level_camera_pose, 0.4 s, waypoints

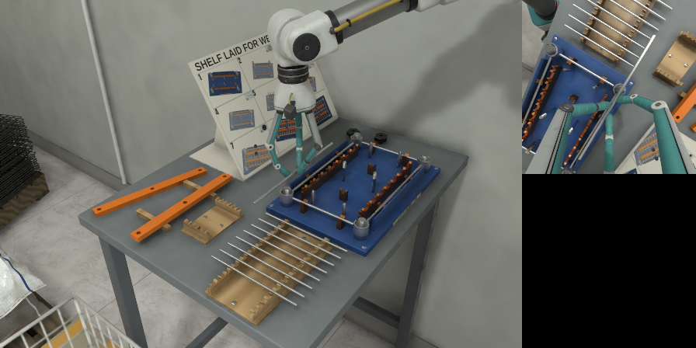R 63 552 861, 5 100 -4, -78 7 63, 20, tips 0 -3 197, 20 12 200, -20 12 200. Base. Camera 640, -2 55 84, 100 3 0
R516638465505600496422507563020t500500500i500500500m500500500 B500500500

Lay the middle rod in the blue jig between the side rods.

R545639473509599493423511562005t500504499i498496499m502497499
